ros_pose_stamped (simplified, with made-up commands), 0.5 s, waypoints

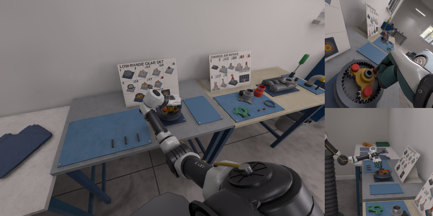R 521 -440 87, 9 -32 -94, -15 -94 31, 0, tips 21 44 80, 17 49 125, 6 44 74, -10 40 66, -22 39 60. Base. Head -33 43. Camera 64 -45 641, 61 -40 -69, -54 -84 1
pose: {position: {x: 0.5208, y: -0.4396, z: 0.0874}, orientation: {x: 0.983, y: -0.069, z: 0.059, w: 0.160}}
gripper: {position: 0.0000}
thumb: {thumb_x: 0.0209, thumb_y: 0.0442, thumb_z: 0.0804}
index: {index_x: 0.0172, index_y: 0.0485, index_z: 0.1248}
middle: {middle_x: 0.0060, middle_y: 0.0435, middle_z: 0.0743}
ring: {ring_x: -0.0104, ring_y: 0.0397, ring_z: 0.0664}
little: {little_x: -0.0220, little_y: 0.0386, little_z: 0.0601}
base: {forward: 0.0000, left: 0.0000, turn_left: 0.000}
head: {pan: -0.575, tilt: 0.752}

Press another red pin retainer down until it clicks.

pose: {position: {x: 0.5423, y: -0.4361, z: 0.1075}, orientation: {x: 0.985, y: -0.069, z: 0.050, w: 0.152}}
thumb: {thumb_x: 0.0208, thumb_y: 0.0443, thumb_z: 0.0805}
index: {index_x: 0.0166, index_y: 0.0483, index_z: 0.1244}
middle: {middle_x: 0.0060, middle_y: 0.0432, middle_z: 0.0750}
little: {little_x: -0.0219, little_y: 0.0384, little_z: 0.0605}
